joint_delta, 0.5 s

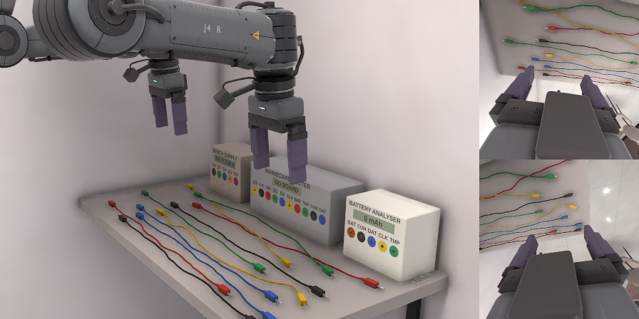R joints -37 2 8 126 -43 -82 55, 223 -252 228, 9 -3 -100, -30 -96 0, 94. L joints -14 -1 -4 110 -43 -91 29, 350 159 229, 10 -3 -99, -30 -96 0, 94. Torso joints 772. Base. Camera -501 -799 476, 73 64 -25, 66 -75 1

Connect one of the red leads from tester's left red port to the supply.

R499500500500500501500500 L500500499500500500501500 B546502522
